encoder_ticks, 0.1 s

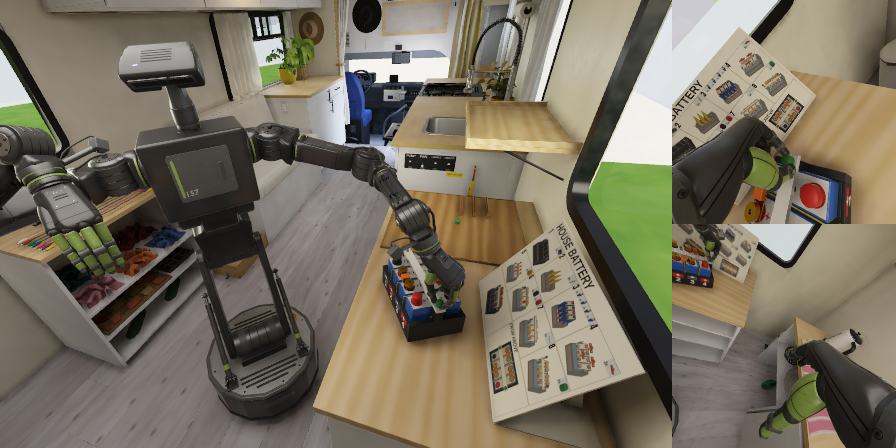R joints 86 62 -46 129 -91 95 -139, 380 -211 382, 0 -1 -100, 92 39 0, 96, tips 15 -12 123, 21 106 124, 4 106 125, -13 107 122, -28 104 102. L joints 71 52 -73 68 54 -60 45, 631 427 136, -2 -1 -100, -92 -39 2, 4, tips 15 -34 124, 16 -60 125, 7 -45 63, -10 -43 56, -22 -42 51. Torso joints 455. Base. Camera 996 12 726, -76 33 -56, 43 90 -7
3028,2758,1523,3516,1008,3135,466,96,15,-12,123,21,106,124,4,106,125,-13,107,122,-28,104,102,2855,2637,1223,2819,2664,1365,2557,4,15,-34,124,16,-60,125,7,-45,63,-10,-43,56,-22,-42,51,455,0,0,2048

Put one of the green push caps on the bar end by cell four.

3028,2758,1523,3515,1008,3135,466,96,15,-12,123,21,106,124,4,106,125,-13,107,122,-28,104,102,2854,2636,1223,2818,2664,1366,2557,0,16,-35,123,16,-59,125,7,-44,63,-10,-43,56,-21,-42,51,455,0,0,2048
